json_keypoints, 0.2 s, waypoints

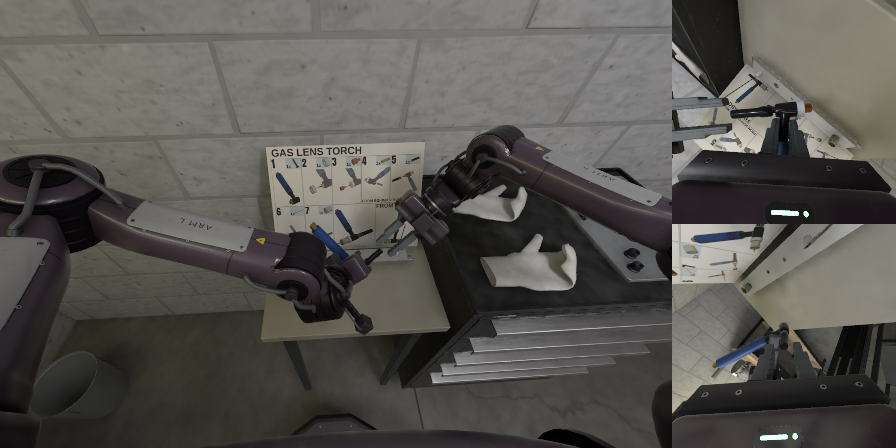R 480 -138 177, -22 68 -70, -49 -69 -53, 26. L 459 -58 135, 68 -32 -66, -18 80 -57, 13. Base. Camera 135 -6 651, 66 -4 -75, -6 -100 0
{"right": {"points": [505.5, -220.4, 260.6, 490.8, -122.3, 189.3, 468.4, -154.3, 164.8]}, "left": {"points": [377.3, -20.4, 214.3, 456.4, -45.4, 126.0, 462.3, -71.3, 144.7]}, "base": [0.0, 0.0, 0.000]}

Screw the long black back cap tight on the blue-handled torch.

{"right": {"points": [503.3, -213.3, 253.8, 488.6, -115.1, 182.5, 466.2, -147.1, 158.0]}, "left": {"points": [377.1, -20.3, 214.5, 457.4, -50.1, 129.9, 461.1, -66.3, 141.5]}}
